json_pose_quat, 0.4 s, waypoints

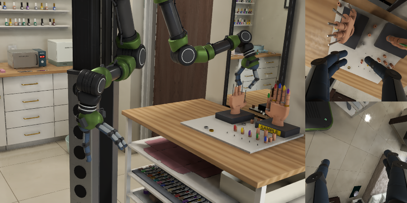R 142 -371 141, 50 0 -87, 87 0 50, 126, tips 0 -75 146, 12 74 147, -12 74 147. L 449 553 228, -13 3 -99, 96 -23 -13, 41, tips 0 29 145, 12 -29 146, -12 -29 146. Base. Camera 708 -1375 637, -36 89 -27, 92 38 4
{"right": {"position": [0.142, -0.371, 0.141], "rotation": [0.184, 0.683, 0.683, 0.183], "gripper": 0.126, "thumb": [0.000, -0.075, 0.146], "index": [0.012, 0.074, 0.147], "middle": [-0.012, 0.074, 0.147]}, "left": {"position": [0.449, 0.553, 0.228], "rotation": [0.050, -0.784, -0.617, 0.042], "gripper": 0.041, "thumb": [0.000, 0.029, 0.145], "index": [0.012, -0.029, 0.146], "middle": [-0.012, -0.029, 0.146]}, "base": [0.000, 0.000, 0.000]}

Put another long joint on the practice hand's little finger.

{"left": {"position": [0.537, 0.445, 0.109], "rotation": [0.037, -0.725, -0.686, 0.040]}}
